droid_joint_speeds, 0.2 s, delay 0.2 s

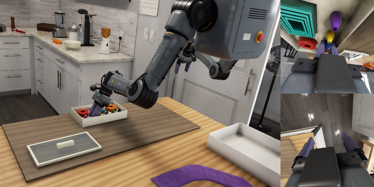R joints 22 3 20 89 -22 -99 1, 567 -378 184, 20 -5 -98, 0 -100 5, 94. L joints -1 27 -11 94 -23 -93 -57, 413 413 51, 1 47 -88, -100 1 0, 22. Torso joints 622. Base. Camera -602 975 608, 72 -61 -34, -61 -78 11

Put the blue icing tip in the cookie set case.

[0.00, 0.00, 0.00, 0.00, 0.00, 0.00, 0.00, 0.00, 0.00, -0.01, 0.02, 0.02, -0.01, -0.02, -0.01, 0.61, 0.000, 0.000, 0.000, 0.00]
